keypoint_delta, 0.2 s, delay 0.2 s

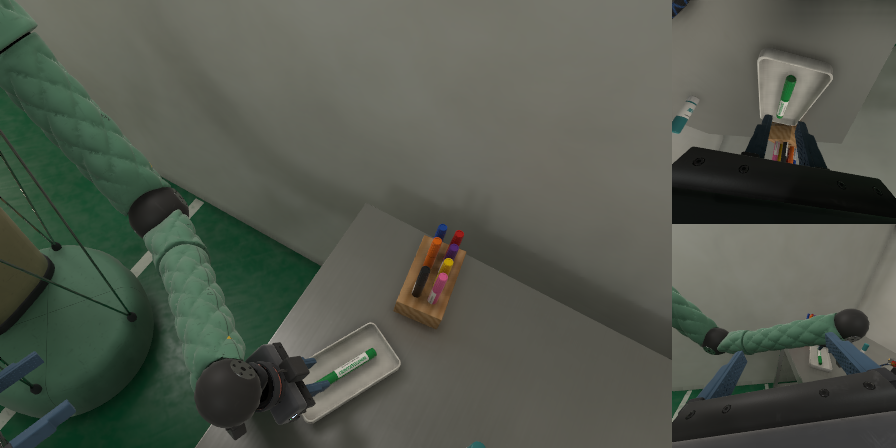R -355 743 196, 71 7 70, 67 -38 -64, 110. L 1 901 259, 55 76 34, -52 0 85, 33. Camera 990, 3 85 52, 100 -4 0

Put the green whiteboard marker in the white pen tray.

R500500500500500500500499500 L474466483529461520529462520
